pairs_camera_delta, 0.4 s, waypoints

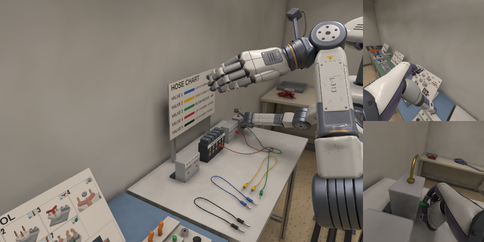R 427 49 1844, -22 63 74, 62 -49 60, 0, tips 14 36 105, 19 58 107, 7 45 63, -10 43 56, -22 42 51. L 120 -99 663, -51 42 75, 83 3 55, 96, tips 15 12 123, 21 -106 124, 4 -106 125, -13 -107 122, -28 -104 102. Base. Camera 773, -1 -93 -37

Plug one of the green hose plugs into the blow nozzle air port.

R: position x=+0 y=+1 z=+0 rotation rx=+0.0 ry=-0.5 rz=+0.7 thumb thumb_x=+7 thumb_y=+20 thumb_z=-12 index index_x=+4 index_y=-20 index_z=-13 middle middle_x=+0 middle_y=+0 middle_z=+0 ring ring_x=+0 ring_y=-1 ring_z=+1 little little_x=+0 little_y=+0 little_z=+0 | L: position x=-4 y=+0 z=+3 rotation rx=-0.1 ry=+0.1 rz=-0.1 | base forward=+0 left=+0 turn_left=+0.0
